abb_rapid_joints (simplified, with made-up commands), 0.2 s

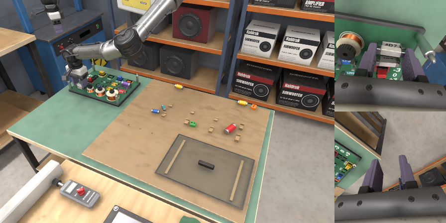R joints 75 79 -87 131 -99 83 -106, 360 -360 228, 0 0 -100, -38 -93 -1, 32. L joints 66 4 -98 76 69 -73 89, 482 -77 46, 1 -5 -100, 21 -98 5, 47. Torso joints 510. Base. Camera 1029 918 744, -60 -46 -66, -60 80 0
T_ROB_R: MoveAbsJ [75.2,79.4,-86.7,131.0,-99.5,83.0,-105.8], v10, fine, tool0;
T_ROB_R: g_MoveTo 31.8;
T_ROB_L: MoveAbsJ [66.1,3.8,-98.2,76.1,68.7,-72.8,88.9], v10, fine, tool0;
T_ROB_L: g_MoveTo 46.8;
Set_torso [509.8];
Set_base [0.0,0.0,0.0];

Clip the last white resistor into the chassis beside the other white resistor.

T_ROB_R: MoveAbsJ [75.2,79.4,-86.7,131.1,-99.5,83.0,-105.8], v10, fine, tool0;
T_ROB_L: MoveAbsJ [66.2,2.2,-99.0,74.1,69.0,-74.9,88.8], v40, fine, tool0;
T_ROB_L: g_MoveTo 36.8;
Set_base [0.0,0.1,0.0];
